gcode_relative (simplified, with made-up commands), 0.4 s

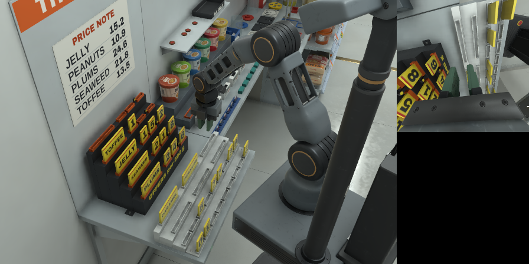R 488 -38 977, 1 0 -100, -95 -32 -1, 20. Base. Camera -229 786 1897, 51 -56 -66, -74 -67 0

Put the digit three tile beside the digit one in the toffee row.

G91 G1 X-52.3 Y-63.5 Z-39.3
